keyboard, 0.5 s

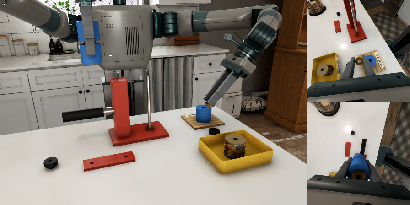R -175 90 661, 0 100 0, -30 0 95, 56. L 184 283 764, -60 79 -9, -14 1 99, 30. Base. Camera 388, -1 35 94, 100 2 0

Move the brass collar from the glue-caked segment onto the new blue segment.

R> x10 L> a5 f2 w30 x30
